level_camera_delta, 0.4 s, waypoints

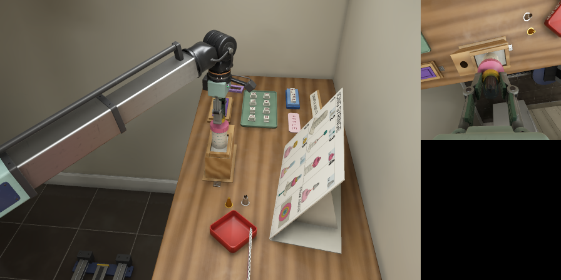R 16 681 993, 0 100 0, -28 0 -96, 32. Camera 895, -1 62 79, 100 2 0

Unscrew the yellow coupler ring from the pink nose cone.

R499500500500420500511
